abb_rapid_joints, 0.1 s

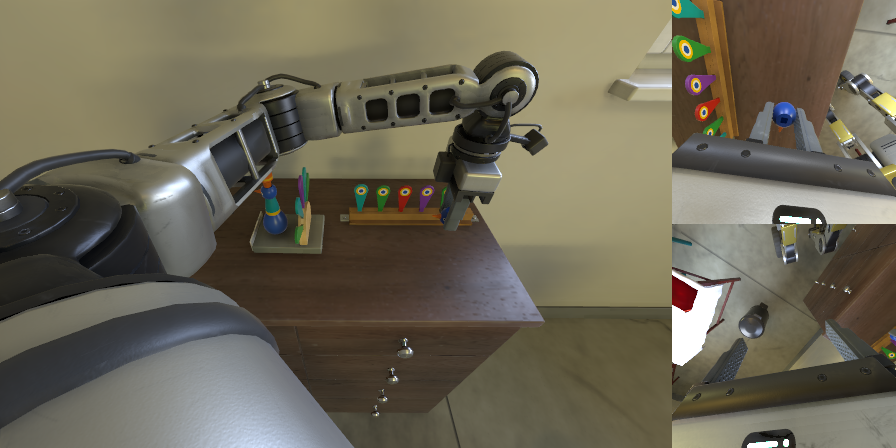R joints 120 52 -71 118 -49 115 -100, 280 -196 351, 0 0 -100, 0 100 0, 110. L joints 83 35 -74 93 -96 101 3, 478 154 140, 1 0 -100, -80 -60 -1, 29. Torso joints 426. Base. Head 45 44. Camera 99 58 444, 52 51 -69, 70 -71 0
T_ROB_R: MoveAbsJ [120.1,51.6,-71.0,118.5,-49.5,115.2,-100.3], vmax, fine, tool0;
T_ROB_R: g_MoveTo 110.0;
T_ROB_L: MoveAbsJ [82.7,35.5,-74.4,93.1,-95.8,101.0,3.1], vmax, fine, tool0;
T_ROB_L: g_MoveTo 29.0;
Set_torso [426.2];
Set_base [0.0,0.0,0.0];
Set_head [44.5,43.7];

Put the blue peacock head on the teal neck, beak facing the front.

T_ROB_R: MoveAbsJ [120.0,51.7,-71.1,118.8,-49.7,115.0,-100.2], vmax, fine, tool0;
T_ROB_L: MoveAbsJ [86.3,45.2,-74.1,103.2,-89.8,103.6,15.5], vmax, fine, tool0;
T_ROB_L: g_MoveTo 0.0;
Set_torso [428.5];
Set_head [44.4,43.7];
